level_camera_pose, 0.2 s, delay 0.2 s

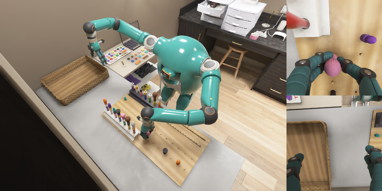R -348 690 942, 0 100 0, 74 0 -67, 126, tips 0 -75 146, 12 74 147, -12 74 147. L 8 905 442, 1 100 0, 73 0 68, 7, tips 0 13 145, 12 -10 146, -12 -13 147. Base. Camera 955, -2 76 64, 100 2 0
R413672485500600500574500433126t500500500i500500500m500500500 L502726360501600500573500568007t500500500i500500500m500500500 B500500500

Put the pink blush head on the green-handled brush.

L503711377500600498566502575000t500483492i500513494m500514494
